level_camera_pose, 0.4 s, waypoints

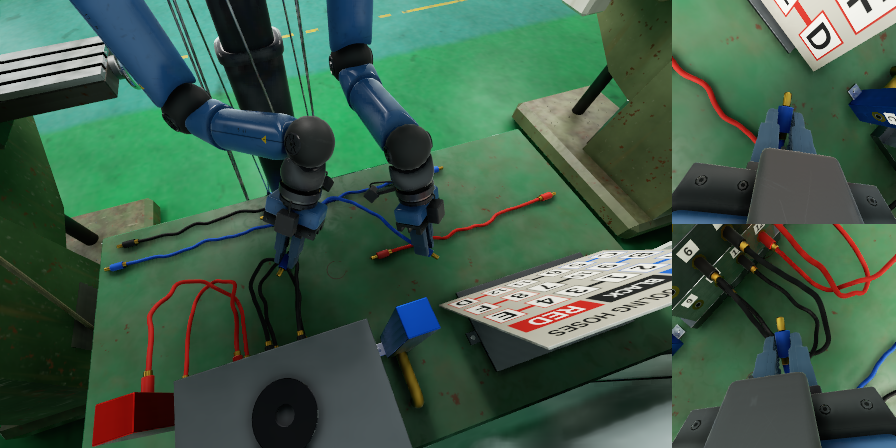R -111 514 226, -27 85 -46, -92 -9 38, 16. L 163 572 272, 25 88 -40, -56 -20 -81, 15. Base. Camera 667, -3 87 50, 100 4 0
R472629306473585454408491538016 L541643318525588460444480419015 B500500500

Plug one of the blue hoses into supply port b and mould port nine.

R488635294488585449401487501000 L533638303505585447421471446000
